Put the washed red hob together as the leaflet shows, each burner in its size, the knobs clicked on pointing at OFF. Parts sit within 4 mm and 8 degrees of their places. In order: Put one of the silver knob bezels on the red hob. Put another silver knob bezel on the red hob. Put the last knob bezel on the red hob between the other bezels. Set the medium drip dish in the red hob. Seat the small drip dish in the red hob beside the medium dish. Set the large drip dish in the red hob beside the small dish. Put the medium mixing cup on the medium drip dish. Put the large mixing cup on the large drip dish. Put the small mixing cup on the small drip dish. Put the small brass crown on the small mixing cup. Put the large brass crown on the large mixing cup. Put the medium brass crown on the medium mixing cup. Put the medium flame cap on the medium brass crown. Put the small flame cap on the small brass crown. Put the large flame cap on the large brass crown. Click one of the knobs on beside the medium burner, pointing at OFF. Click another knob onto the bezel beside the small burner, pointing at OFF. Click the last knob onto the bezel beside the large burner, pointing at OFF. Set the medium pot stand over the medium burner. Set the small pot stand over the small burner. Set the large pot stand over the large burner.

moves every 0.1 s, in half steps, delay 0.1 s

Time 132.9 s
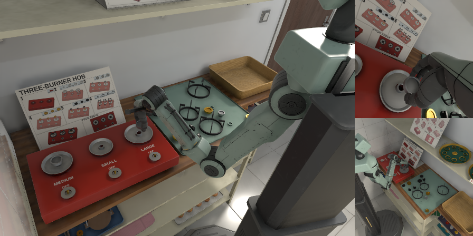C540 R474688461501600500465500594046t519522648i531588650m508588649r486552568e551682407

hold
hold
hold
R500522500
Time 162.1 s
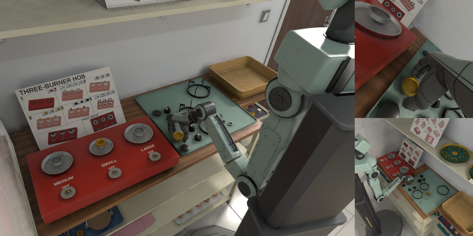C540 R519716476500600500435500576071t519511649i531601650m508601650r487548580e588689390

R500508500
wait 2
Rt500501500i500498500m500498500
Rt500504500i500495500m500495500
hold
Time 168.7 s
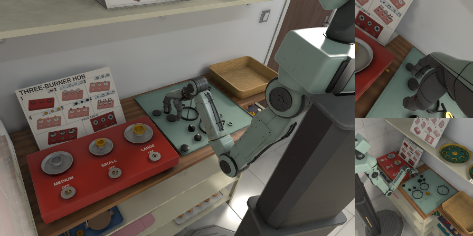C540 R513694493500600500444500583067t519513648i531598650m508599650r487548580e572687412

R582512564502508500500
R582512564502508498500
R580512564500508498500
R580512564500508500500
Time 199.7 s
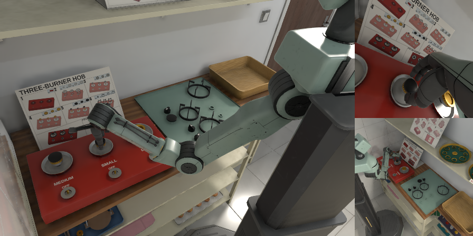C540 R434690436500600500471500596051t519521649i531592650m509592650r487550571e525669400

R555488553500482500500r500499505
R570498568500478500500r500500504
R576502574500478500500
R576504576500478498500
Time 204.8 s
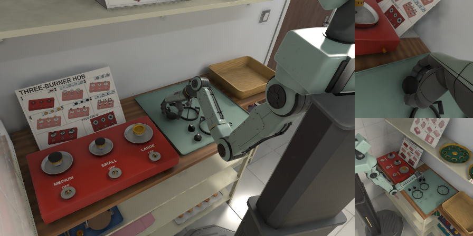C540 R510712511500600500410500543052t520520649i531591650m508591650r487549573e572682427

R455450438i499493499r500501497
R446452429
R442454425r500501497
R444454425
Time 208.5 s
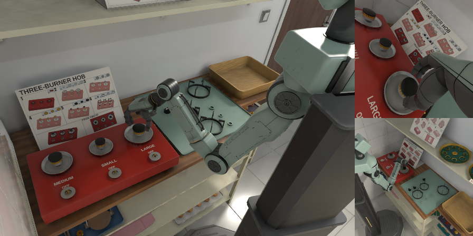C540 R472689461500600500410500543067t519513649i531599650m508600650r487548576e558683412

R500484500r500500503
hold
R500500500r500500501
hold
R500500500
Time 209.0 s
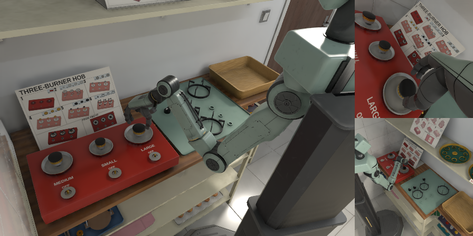C540 R472686460500600500410500543068t520513649i531599650m508600650r487548580e556683414

R500490500e500490500
R500472500e500474500
R500460500e500462500
R502460500e500458500
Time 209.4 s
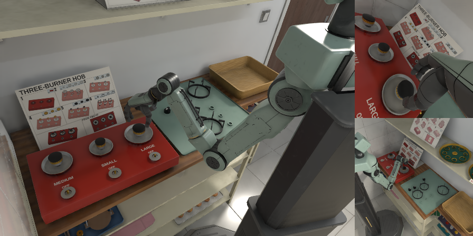C540 R472682460500600500410500543068t520513649i531599650m508600650r487548580e556680414

R502468500e502464498
R500482500e502480498
hold
hold
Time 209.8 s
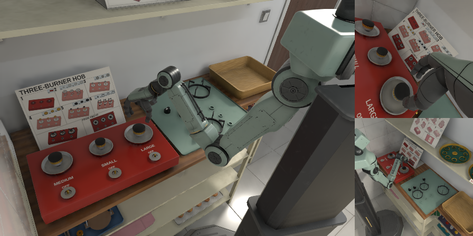C540 R472676460500600500410500543068t520513649i531599650m508600650r487548580e556672414

R500500500
hold
Rt500501500i500499500m500499500
R504494502500506500500t500505500i500496500m500495500
R512488501500512500500i500495500
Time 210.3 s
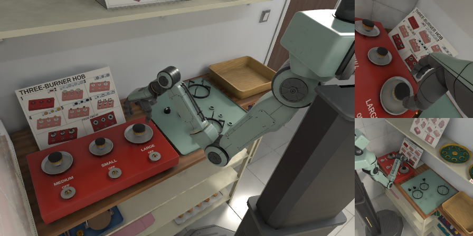C540 R472676460500600500410500543067t520513649i531599650m508599650r487548580e556673414

R518492503500518500500t500505500i500495500m500495500
R524502505500524500500t500504500i500495500m500495500
R530506506500530500500t500504500
R532508508500532500500t500502500i499499500m500498499
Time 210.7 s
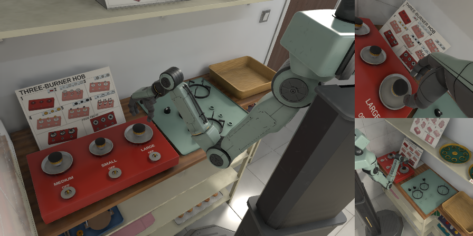C540 R476675461500600500418500557054t520519649i531593650m508592650r487548580e558673412

R533510510502534500500t501516498i499492499m500492498r500500498
R533510510502534500500t500501500i500499500m500499500r499500500
R533510510500534500500r500500501
R533510512500534500500t499493501m500504501r500500501
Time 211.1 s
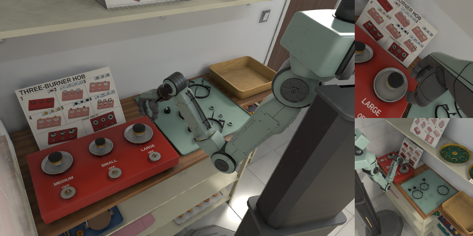C540 R484677464499600500436499577042t520527648i531588650m508588649r486548579e562675408

R533510514502534498500
R533510514502534498500
R533512514500534500500
R533512516500534500500
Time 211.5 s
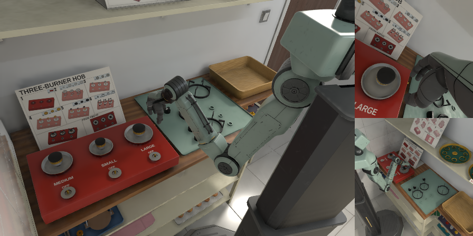C540 R491680467499600501459499591050t520522649i531590650m508591650r487548580e565676406

R533512518500534498500
R531512518502534498500
R531512518502536500500
R531512520500534500500
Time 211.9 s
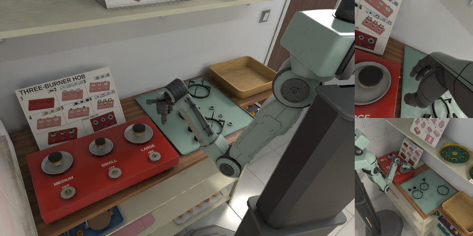C540 R499683471500600501485499599050t519522649i531591650m508591650r487548580e566677405

R531512522500534498500
R531512524502534498500
R529514526502534500500
R529514526500534500500
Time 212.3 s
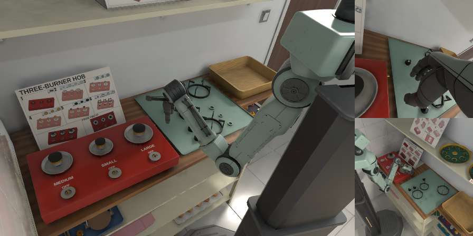C540 R506685476500600502511498599050t519522649i531591650m508591650r487548580e566677405

R528514529500534498500
R528514531500534498500
R526516535502534500500
R524516539502534500500
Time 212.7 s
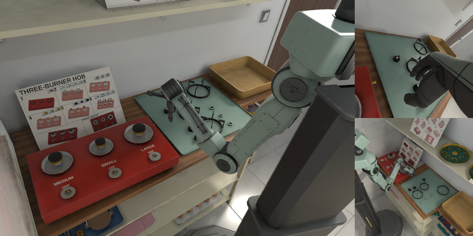C540 R512689483501600502538498593050t519522649i531591650m508591650r487548580e564676408

R522516541500534498500
R520516543500534498500
R515516549502534498500
R511518555502534500500
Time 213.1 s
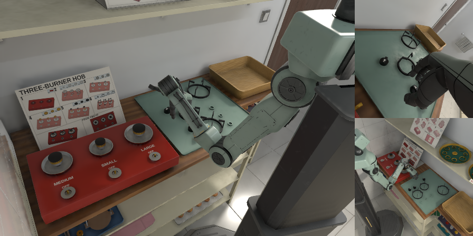C540 R517693492502600501561498579050t519522649i531591650m508591650r487548580e561674414

R504518566500534500500
R492516577500534500500
R478514579502528500500
R468514576502522498500
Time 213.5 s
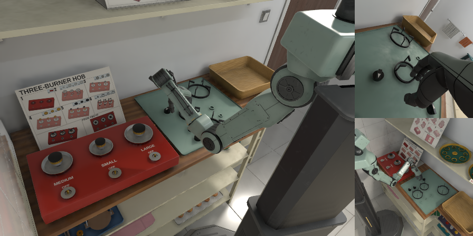C540 R517697508502600501579498561050t519522649i531591650m508591650r487548580e553668425

R464514568502516500500
R461520558502510500500
R459528550502504500500
R464532536
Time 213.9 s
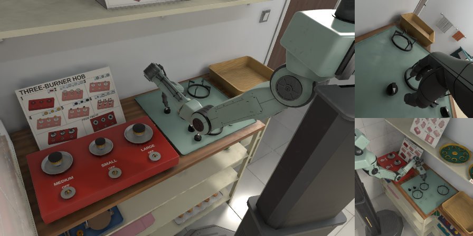C540 R508701522504600501586496551050t519522649i531591650m508591650r487548580e542657439

R475534523502500502500
R486522509
hold
R498500500
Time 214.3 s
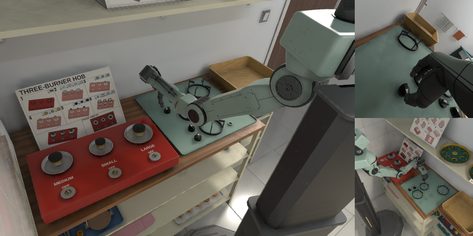C540 R504707527504600502586496551050t519522649i531591650m508591650r487548580e537650444

R500500500
R500502500
R498512500
R496522502
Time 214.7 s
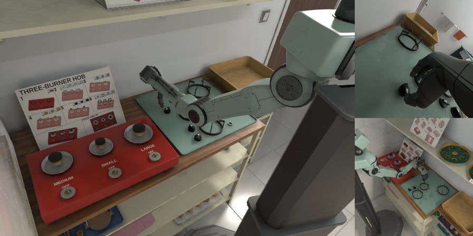C540 R504707527503600502586496551050t519522649i531591650m508591650r487548580e537651444

R498530500
R500534500
R500530500
R500522500
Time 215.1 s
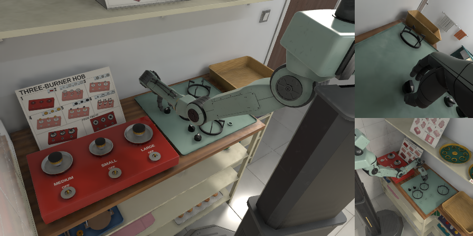C540 R503714527503600502586496551050t519522649i531591650m508591650r487548580e537650445

R502516498
R500510500
R500506500
hold
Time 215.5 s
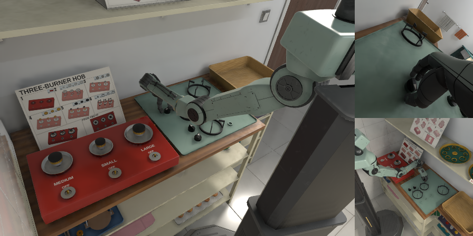C540 R503717527503600502586496551050t519522649i531591650m508591650r487548580e536649445

hold
Rt500503500i500499500m500498500
Rt500506500i500495500m500495500
Rt500506500m500495500
Rt500505500i500495500m500495500
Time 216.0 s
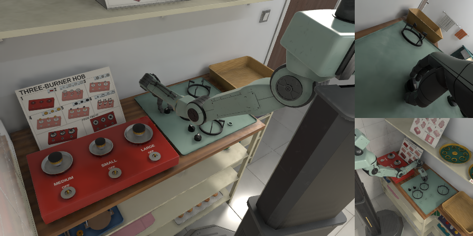C540 R504717527503600502586496551043t520525649i531588650m508588650r487548580e536649445

Rt500504500i500495500m500495500
Rt500504500i500495500m500495500
Rt500504500i500495500m500495500
Rt500504500i500495500m500495500
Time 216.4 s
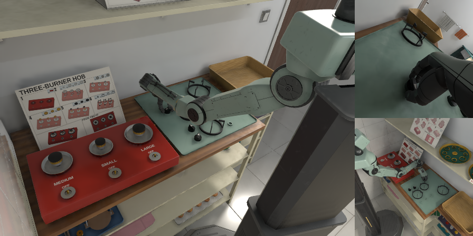C540 R504717527503600502586496551032t520530649i531582650m508582650r487548580e536649445

Rt500501500i500499500m500499500
Rt501512497i499495499m500495498r500500498
Rt502525493i498490497m500490496r500500496
Rt503533488i498484495m499485494
Rr500500496
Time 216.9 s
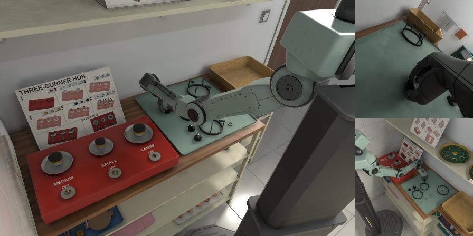C540 R504717527503600502586496551029t520532649i531580650m508580650r487548578e536649445

R500492500t503532489i498482495m499484494r500500497
R500486500r500500497
R500490500r500501497
hold
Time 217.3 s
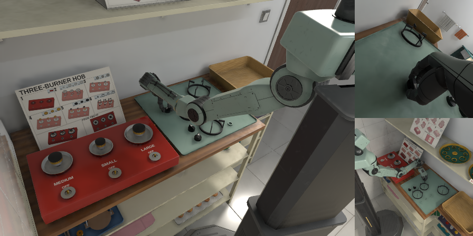C540 R503716527503600502586496551027t519533648i531580650m507579650r487548574e536650445

R500498500i497482494r500501497
hold
Rr500501497
hold
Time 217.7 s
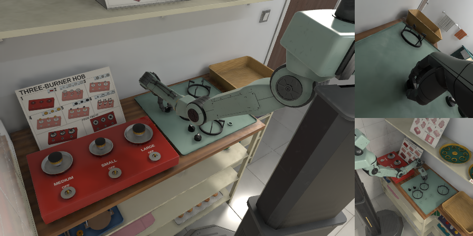C540 R503715527503600502586496551026t519534648i532580650m507578650r486550570e536650445

R502496500
R500484500r500502499e502486500
R500468500e500468500
R500458500e500460500
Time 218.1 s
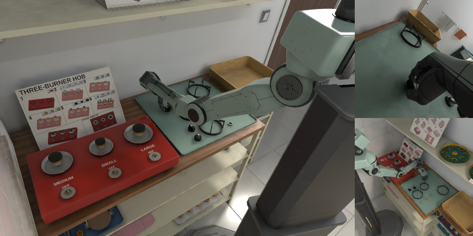C540 R504714527503600502586496551026t519533648i532580650m507578650r486551568e537649444

R502460498e502462500
R502472500e500466500
Re500482500
hold
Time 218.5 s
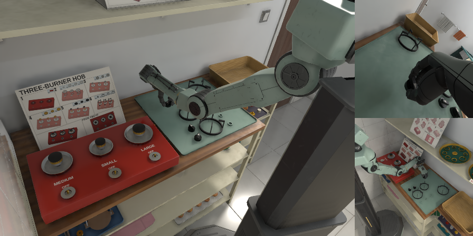C540 R504705527503600502586496551026t519533648i532580650m507578650r486552568e537640445

hold
R498498500
hold
R504498496
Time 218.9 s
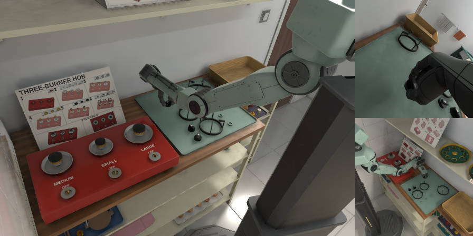C540 R504706527503600502586496551026t519533648i532580650m507578650r486552568e537640445

R515492483500498500500
R528488468
R536484456500498502500
R539484450500496500500
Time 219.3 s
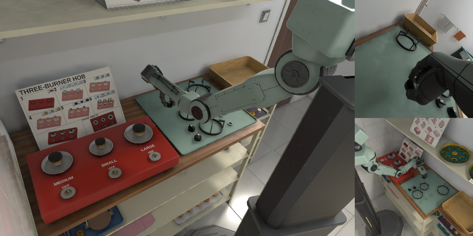C540 R507704524503600502586496552026t519533648i532580650m507578650r486552568e540645440

R533482440500492500500
R522482429498486500500
R514480421498482498500
R495476416500476498500
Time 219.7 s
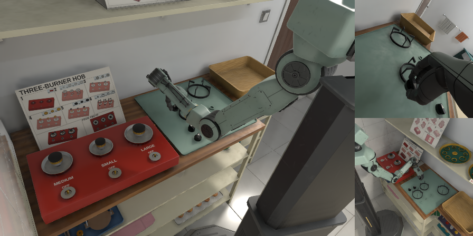C540 R514700510502600502582497557026t519533648i532580650m507578650r486552568e550656428

R475474413500468498500
R459476418498464498500
R448478429498464500500
R443480439500464500500
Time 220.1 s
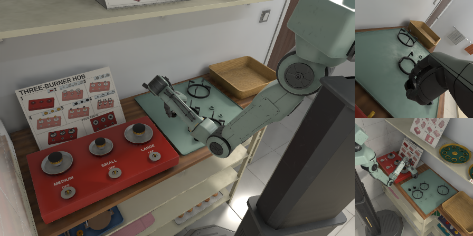C540 R509694492502600503567496574026t519533648i532580650m507578650r486552568e557663415

R441480445500464500500
R439478449498464500500
R439478451498464500500
R439478455498464500500
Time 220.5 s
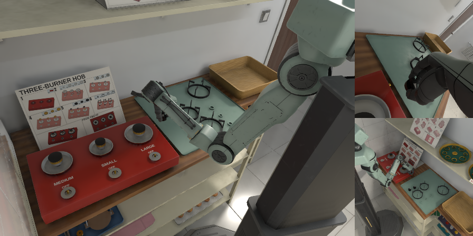C540 R496690479502600504544496590026t519533648i532580650m507578650r486552568e557664409

R442478457498464502500t505531489i497481494m501486494
R442480459500466502500
R444484459500466500500
R444488461500464500500
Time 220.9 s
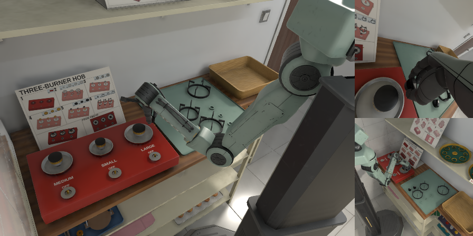C540 R483685469501600504518496598026t520533648i532580650m508578649r486552568e554664406

R444490463498464502500
R446492463498464502500
R448492463500464502500
R450492465500464502500
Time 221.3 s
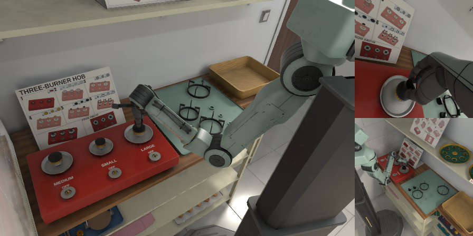C540 R471683460500600503490497599026t520533648i532580650m508578649r486552568e552663404

R450490465500464502500
R452492467500466500500
R454492466498466500500
R456492466498464502500
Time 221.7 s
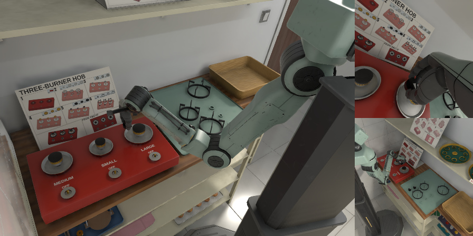C540 R459681452499600504463496593026t520533648i532580650m508578649r486552568e550662403

R458492468500464502500
R458492468500464502500
R460492466498464502500
R462494466498464500500
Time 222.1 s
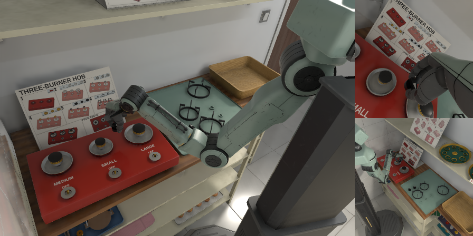C540 R449679445498600503439496579026t520533648i532580650m508578649r486552568e547661403

R462492468500466500500
R464490470500466502500
R466492468500464502500
R468494468498464502500
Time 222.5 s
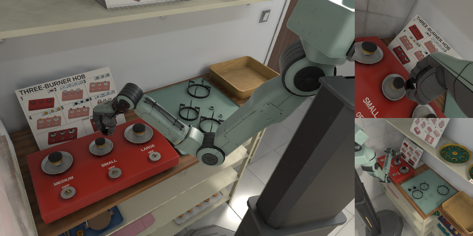C540 R441677437497600503419496559026t520533648i532580650m508578649r486552568e544660403

R468492468498464500500
R470490470500464500500m499487495
R472492469500466502500
R472492469498466502500
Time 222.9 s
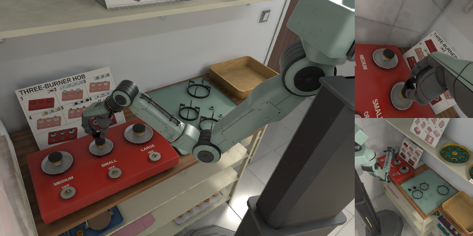C540 R433676430497600502406497534026t520533648i532580650m508578649r486552568e540658404

R474492469498464500500
R476492469500464500500
R478492469500466500500
R478492469498466500500
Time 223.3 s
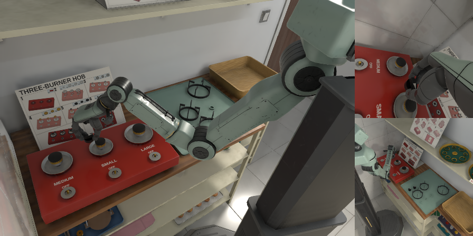C540 R427674423496600501400496507026t520533648i532580650m508578649r486552568e535655406

R480492469498464500500
R482492469498464500500
R482492469498466502500
R484492469500466502500
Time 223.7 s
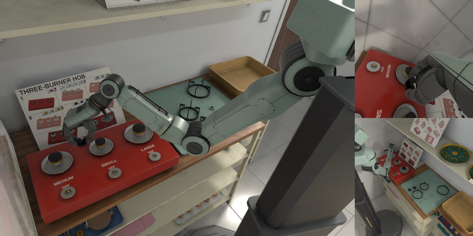C540 R423672416497600499402497480026t520533648i532580650m508578649r486552568e529651407

R486492467500464500500
R486492467498464500500
R488492469498464500500
R490492468500464500500
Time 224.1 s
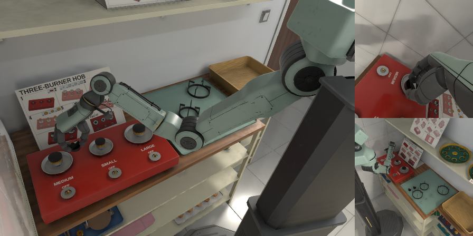C540 R419671408496600498412496454026t520533648i532580650m508578649r486552568e523646408

R490492468500466500500i496480493
R492492468500466500500
R494492468500464500500
R494494468500464500500
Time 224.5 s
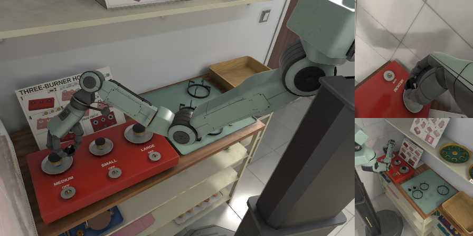C540 R417669401497600498428496431026t520533648i531580650m508578649r486552568e517641409

R496494468498466500500
R498492466498466500500
R498492466500464500500
R500492468500464500500
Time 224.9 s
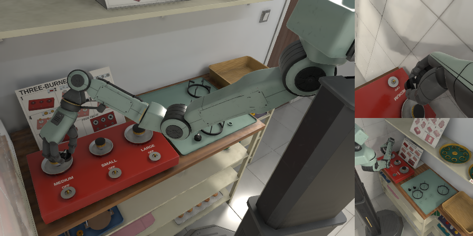C540 R416668394498600497449496414026t520533648i531580650m508578649r486552568e510634408

R502492468500466500500
R502494466500466500500
R504494468500466500500
R504494470500468500500
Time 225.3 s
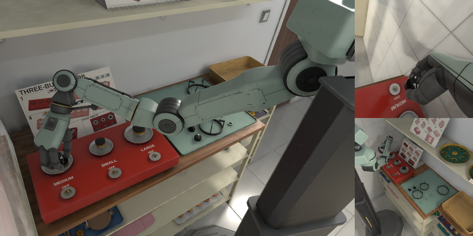C540 R417666386498600497475496403026t520533648i531580650m508578649r486552568e504626406

R504494472500470498500
R505494478500476498500t502532489
R503494484500484500500
R502498492500492500500
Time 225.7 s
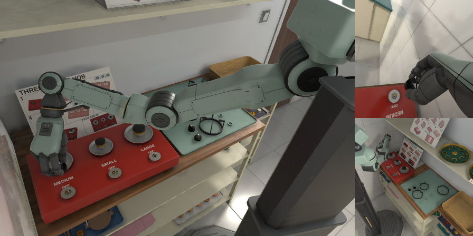C540 R418665380500600496497496400026t520533648i531580650m508578649r486552568e498618403

hold
hold
hold
R502508500e502512500
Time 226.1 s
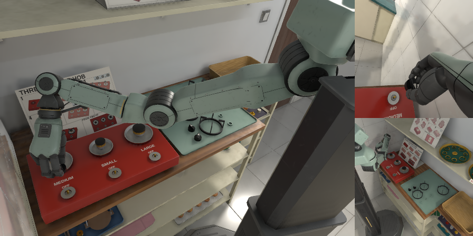C540 R418665379500600497501497400026t519533648i531579650m508578649r486552568e497617402

R502524500e502526500
R500540500e500538500
R500548500e500542500
R500548500e500542500
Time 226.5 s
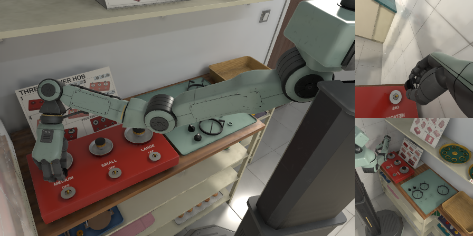C540 R418672379500600497501497400026t519533648i531579650m508578649r486552568e497622402

R500542500e500540500
R500538500e500540500
R500538500e500540500
R500532502e500540500
